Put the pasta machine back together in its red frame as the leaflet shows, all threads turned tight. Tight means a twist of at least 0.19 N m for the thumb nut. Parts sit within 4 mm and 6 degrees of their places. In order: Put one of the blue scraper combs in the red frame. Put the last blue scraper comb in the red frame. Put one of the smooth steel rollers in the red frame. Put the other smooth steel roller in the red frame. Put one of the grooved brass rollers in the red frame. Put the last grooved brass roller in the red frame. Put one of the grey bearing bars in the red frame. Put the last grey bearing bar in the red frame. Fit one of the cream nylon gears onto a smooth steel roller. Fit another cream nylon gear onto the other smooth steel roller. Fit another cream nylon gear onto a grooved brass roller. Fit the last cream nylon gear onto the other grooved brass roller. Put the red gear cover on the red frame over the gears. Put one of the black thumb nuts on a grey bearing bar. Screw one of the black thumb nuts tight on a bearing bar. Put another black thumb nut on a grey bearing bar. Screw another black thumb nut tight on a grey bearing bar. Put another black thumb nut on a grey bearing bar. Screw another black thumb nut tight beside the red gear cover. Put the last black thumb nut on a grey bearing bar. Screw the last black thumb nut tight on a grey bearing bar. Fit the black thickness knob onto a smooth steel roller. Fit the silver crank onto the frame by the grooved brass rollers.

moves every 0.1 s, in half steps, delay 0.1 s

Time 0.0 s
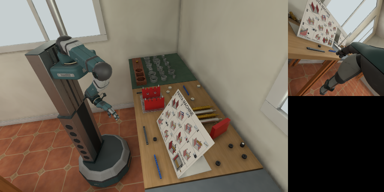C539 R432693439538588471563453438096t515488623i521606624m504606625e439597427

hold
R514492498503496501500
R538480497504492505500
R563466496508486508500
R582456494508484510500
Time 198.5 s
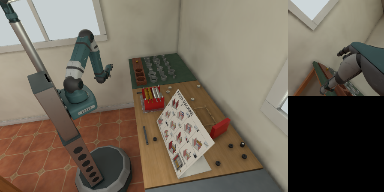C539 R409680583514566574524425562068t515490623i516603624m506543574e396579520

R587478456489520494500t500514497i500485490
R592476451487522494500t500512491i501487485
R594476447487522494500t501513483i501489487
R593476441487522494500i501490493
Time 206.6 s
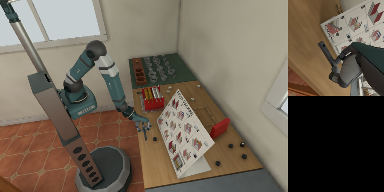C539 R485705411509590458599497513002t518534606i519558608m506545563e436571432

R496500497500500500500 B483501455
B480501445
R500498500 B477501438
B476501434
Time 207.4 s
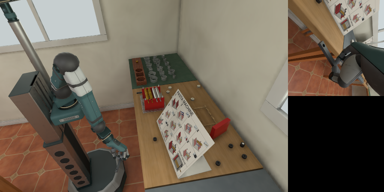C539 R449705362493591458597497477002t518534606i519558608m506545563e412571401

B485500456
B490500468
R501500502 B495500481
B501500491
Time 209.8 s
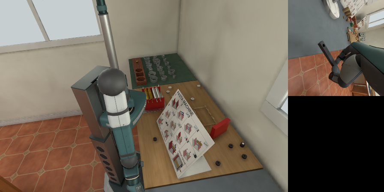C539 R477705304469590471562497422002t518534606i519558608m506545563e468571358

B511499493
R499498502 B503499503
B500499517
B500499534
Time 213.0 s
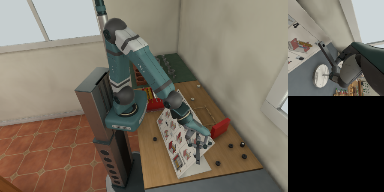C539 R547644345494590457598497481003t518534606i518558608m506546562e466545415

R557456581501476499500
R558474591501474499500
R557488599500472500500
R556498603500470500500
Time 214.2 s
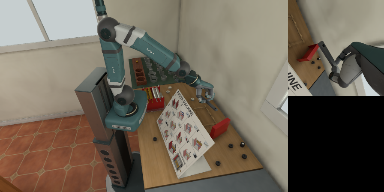C539 R571638403519590461593497537003t518534606i518558608m506546562e461545418

R500500619503470500500
R497502619501470499500
R488502618501470499500
R481502617501470501500
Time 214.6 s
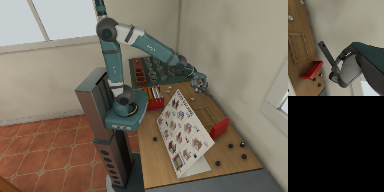C539 R571638426527590466583497556003t518534606i518558608m506546562e460545418

R476500616501470501500
R472500615503470500500
R465500613503470500500
R458500611503470500500
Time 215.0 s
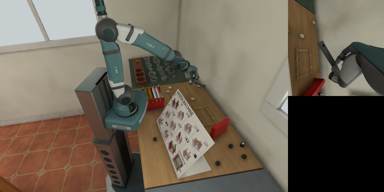C539 R566638448533590472569497572003t518534606i518558608m506546562e459545417

R451502609501470501500
R445504606501470501500
R443512600503470500500
R440524597503470500500
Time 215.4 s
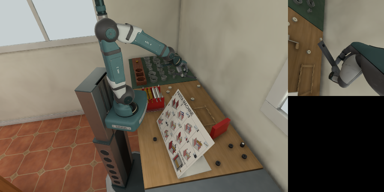C539 R557638469538590480552497585003t518534606i518558608m506546562e459545416

R437542589501472501500
R436556582501474501500
R434564576503474500500
R431564570503474500500
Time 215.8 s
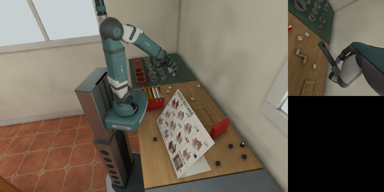C539 R543649488541590489533497594003t518534606i518558608m506546562e464545419

R429564567501476501500
R426566564501476501500
R423566561501474501500
R419564557501474501500
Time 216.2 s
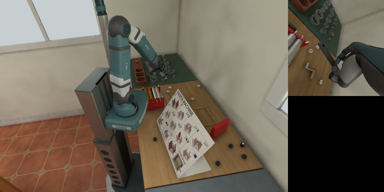C539 R531660499543590495518497598003t518534606i518558608m506546562e470546426

R418564552501476501500
R415566550501476501500
R416564544501476501500
R419558538501478501500
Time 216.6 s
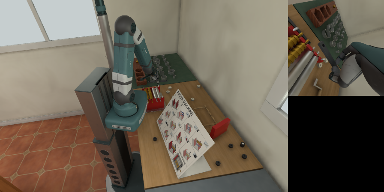C539 R515674509542591503500497600003t518534606i518558608m506546562e475548438

R430550530501480501500
R446540524503484500500
R468522515
R484508506
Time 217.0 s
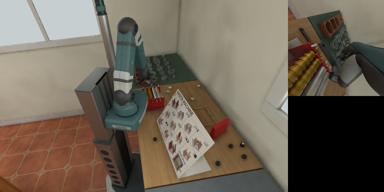C539 R503683515542590509488496599003t518534606i518558608m506546562e476553451

Rt500507496i501493495
Rt500504498i501495497
hold
hold
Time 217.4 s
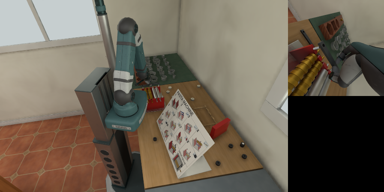C539 R502683515541591509487495599003t518534606i518558608m506546562e476553452

R501502501494498503500
R503506503489498502500
R503508503489498502500
R501508501489498502500
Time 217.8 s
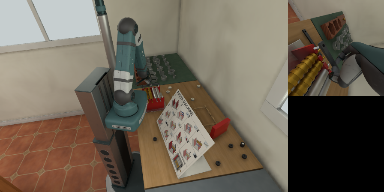C539 R502684516540591505487500599003t518534606i518558608m506546562e476553452

R501508501
R500506500
R501504499
hold
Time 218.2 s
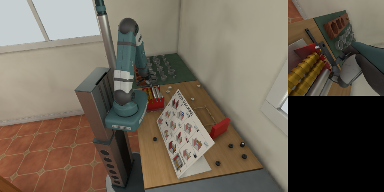C539 R502686516540592502486504599003t518534606i518558608m506546562e476554454

R500502500
R499502501
hold
hold
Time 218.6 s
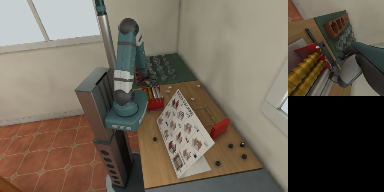C539 R502686516540592502486504599003t518534606i518558608m506546562e477554454

hold
R500502497
hold
R500502500
R500500500
hold
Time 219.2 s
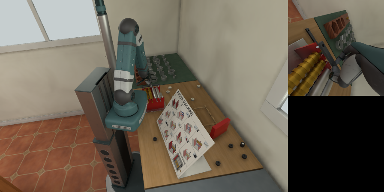C539 R502687516540592502486504599003t518534606i518558608m506546562e477555455

hold
R500506500
R500514500499500501500
R500518500
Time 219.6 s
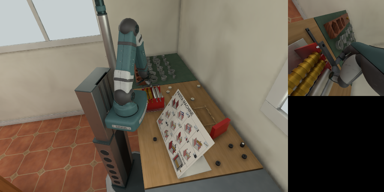C539 R502688516540592502486504599003t518534606i518558608m506546562e477555456

R500518500
hold
hold
hold
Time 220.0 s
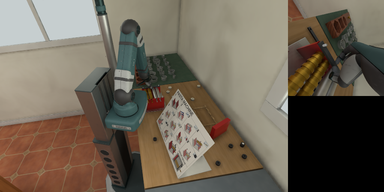C539 R502690516539592501486505599003t518534606i519558608m506546562e478557458

Rt500503498i501496498
Rt500501499i500499499
R500500500t500499500i500501500
Rt500496501i499503500
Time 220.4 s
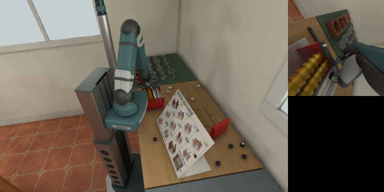C539 R502690516539592501486505599003t518534606i518558608m506546562e478557458

Rt500494501i500505500
Rt500494500i499507500m500499505
Rt500498500m500499506
Rm500500506
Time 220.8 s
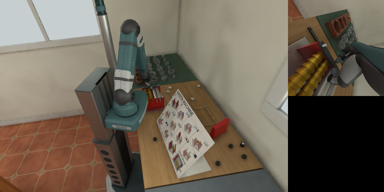C539 R502690516539592501486505599012t518528607i518564608m506545565e478557458

R500498500t500501500m500500506
R500480500m500499505
R500458500499500501500i500499500m500499504
R501444499497504506500m500499503
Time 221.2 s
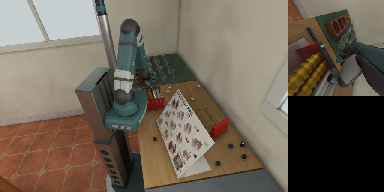C539 R502688516539592501486505599012t518528607i517566608m506544572e478556457

R503446500497512511500
R504462502496520517500m500500501
R504482502495526521500
R504492504492528524500
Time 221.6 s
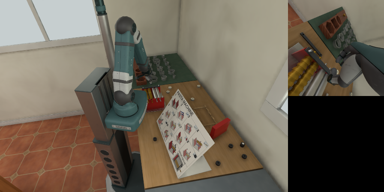C539 R502679516531595495496507600011t518528607i517566608m506543574e474551447

R504494504492530524500
R504494502492530521500
R506494500492530521500
R506494500492530521500
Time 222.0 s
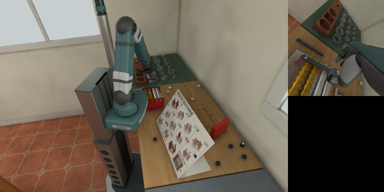C539 R502677516510598483518515597011t518529607i517565608m506543574e475551447

R506494500493532519500
R504494502492532518500
R504496502492532518500
R506496500491532517500
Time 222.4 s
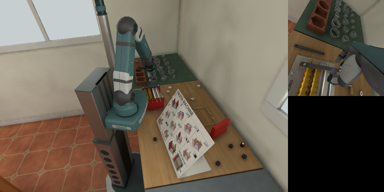C539 R503676516491597477538524589011t518529607i517565608m506543574e476552448

R506494500491532517500
R504494499491532517500
R504496499489532515500
R504496499489534515500
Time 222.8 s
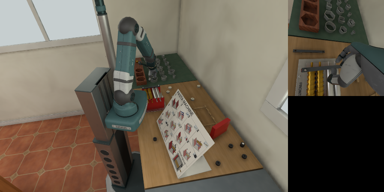C539 R503675516476594475552534578011t518529607i517565608m506543574e477552449

R504496502491534514500
R503494500489532512500
R503496497489532512500
R504496499489534512500
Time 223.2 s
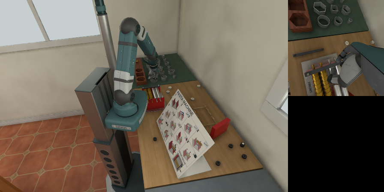C539 R503674516461589475565545561011t518529607i517565608m506543574e479553451

R504496499488534511500
R504494499488534511500
R503494497487534509500
R501496499487534509500
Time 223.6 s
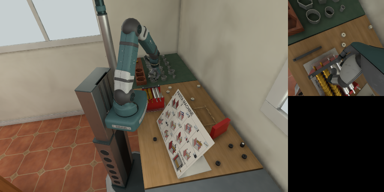C539 R503673516449583480574555539011t518529607i517565608m506543574e480555453

R501496499485534508500
R501496499487530506500
R501496499490524504500
R500498500494514503500
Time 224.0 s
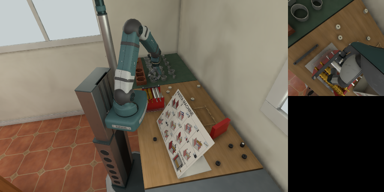C539 R503672516440579485577562515011t518529607i517565608m506543574e482556455

R500498500
hold
hold
B499500500
R500500500 B490500500
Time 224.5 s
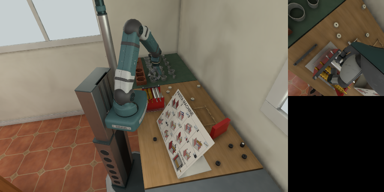C539 R503672516439578486577563511011t518529607i517565608m506543574e482556455

B475500500
B460500499
B453500499
B454500499
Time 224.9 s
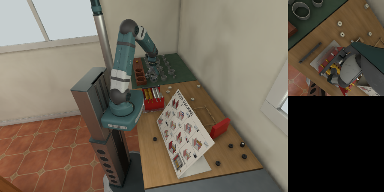C539 R494672518439578486577563511011t518529607i517565608m506543574e473556458

B463500499
B478500499
hold
hold
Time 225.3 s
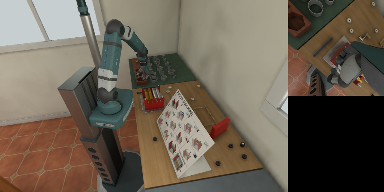C539 R479671522439578486577562511011t518529607i517565608m506543574e458556461

hold
hold
R497500500500502500500t500501500i500499500
R501500501496508501500
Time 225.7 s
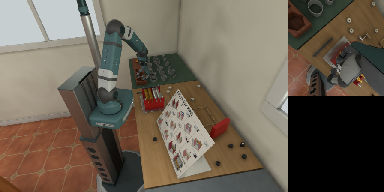C539 R479672522439578486577562511011t518529607i517565608m506543574e458556461

R504500504491516502500
R502500509487526504500
R501502510484530503500
R501502510484532503500
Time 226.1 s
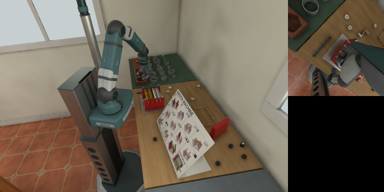C539 R480671523436576489577564499010t518529607i517565608m506543574e459558464

R502502509483534502500
R502502509483534502500
R502506509482532501500
R501512510482532501500
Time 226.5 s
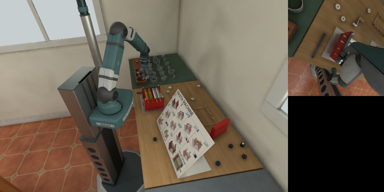C539 R480672525433574496572564473010t518529607i517565608m506543574e461561468

R501516510480532499500
R501516510480532496500
R501514510480530496500
R499514511479530495500
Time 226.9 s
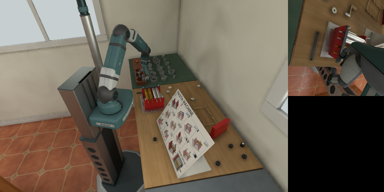C539 R480675528434575501563557448010t518529607i517565608m506543574e463566474

R501516513479530495500
R501516513478530493500
R501516510478528493500
R499516511478528490500
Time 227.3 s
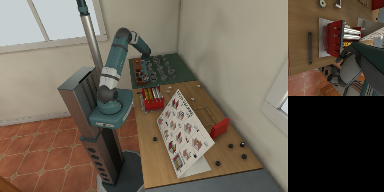C539 R480678530437578504551545427010t518529607i517565608m506543574e465572480

R499518511478528490500
R499524511476526489500
R501532513476526489500
R501542513475526487500
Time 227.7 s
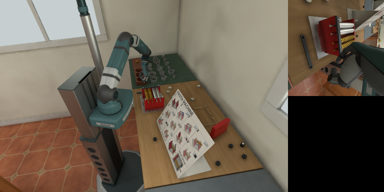C539 R480682533444583502537528412010t518529607i517565608m506543574e466580487

R499550511477524486500
R499554511477522486500
R499550511477522486500
R501542510481518488500
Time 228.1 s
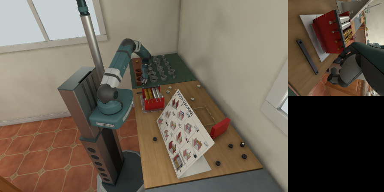C539 R481694536453588495520506402010t518529607i517565608m506543574e468597497

R501532507486512491500
R500516503493506495500
hold
R499500499
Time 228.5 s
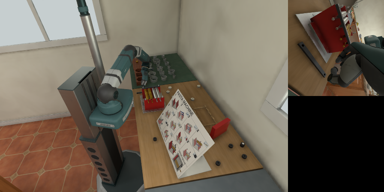C539 R481699537458590491513496401010t518529607i517565608m506543574e468604499

hold
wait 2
R507524499
R514550498500502503500
R519564497
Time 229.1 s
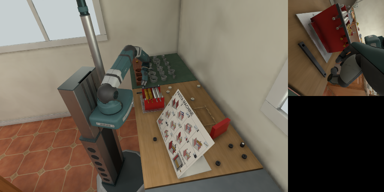C539 R481703537457590491513496401010t518529607i517565608m506543574e470608500

R516562497501500504500
R510550496
R504538499
R500530500500500500500
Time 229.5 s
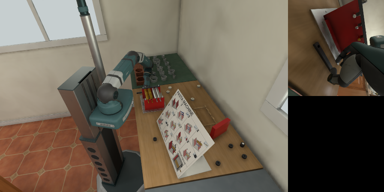C539 R484713536455589491513497401010t518529607i517565608m506543574e472616501

R499524499
hold
hold
Rt501504500i501495500
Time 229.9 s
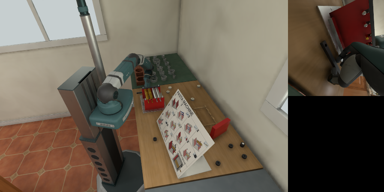C539 R484718536455589491512497401009t517530606i518565608m506543574e472620502

hold
hold
R500506500i500495500
Rt500502501
